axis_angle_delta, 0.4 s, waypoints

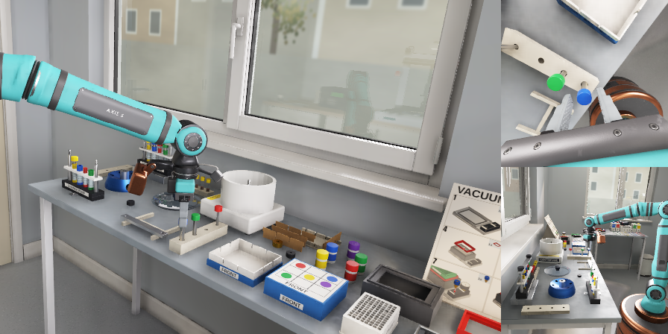R 493 -359 92, 0 0 -100, -84 -54 0, 42. Camera -383 -913 533, 89 38 -26, 41 -90 10

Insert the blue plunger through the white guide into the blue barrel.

position: 0.0 0.0 -0.3; rotation: -0.46 -0.89 0.09 0.1
